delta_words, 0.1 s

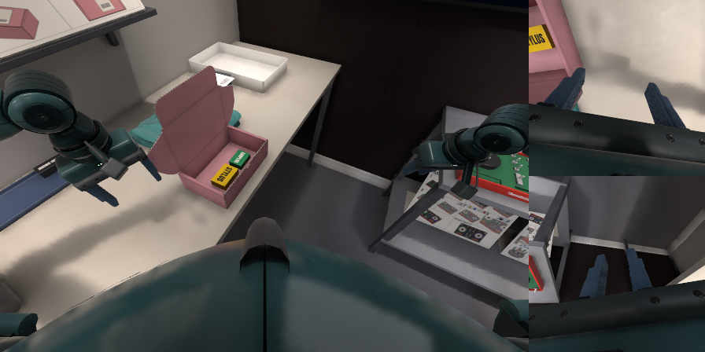R 378 413 342, -1 93 38, -100 -1 0, 28. L -268 364 255, 6 100 7, -78 9 -62, 83. Base. Head 0 52. Camera 528, 0 79 62, 100 0 0

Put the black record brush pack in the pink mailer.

R right 0 L left 52 down 3 tipaway 2 ccw 1 tipleft 3 B500500500 E500500
